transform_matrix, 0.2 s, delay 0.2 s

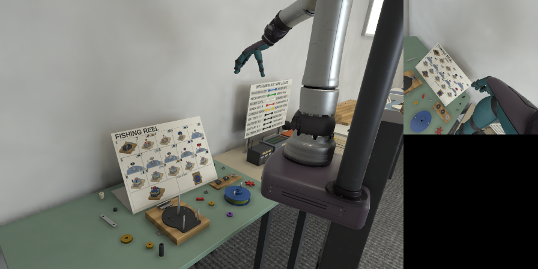R 383 -292 586, 0 0 -100, 100 0 0, 96, tips 15 -12 123, 21 106 124, 4 106 125, -13 107 122, -28 104 102. Base. Camera -35 803 732, 47 -81 -35, -85 -52 6
matrix: 0.000 1.000 -0.002 0.383 1.000 0.000 0.001 -0.292 0.001 -0.002 -1.000 0.586; gripper: 0.096; thumb: 0.015 -0.012 0.123; index: 0.021 0.106 0.124; middle: 0.004 0.106 0.125; ring: -0.013 0.107 0.122; little: -0.028 0.104 0.102
base: 0.000 0.000 0.000

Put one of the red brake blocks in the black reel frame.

matrix: 0.000 1.000 -0.001 0.384 1.000 0.000 0.001 -0.292 0.001 -0.001 -1.000 0.586
base: 0.052 -0.046 0.116
